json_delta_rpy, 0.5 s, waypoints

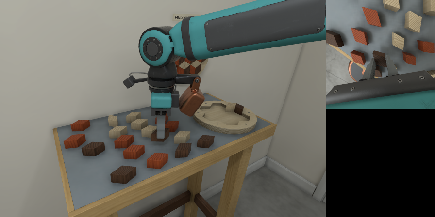R 378 325 57, 0 0 -100, 95 -30 0, 29. Camera -51 461 342, 85 -28 -44, -30 -95 2

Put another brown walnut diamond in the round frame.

{"arm": {"position": {"x": 34.4, "y": -191.7, "z": 21.4}, "rotation": {"roll": 0.3, "pitch": -0.2, "yaw": 34.9}, "grip": 0.21}}
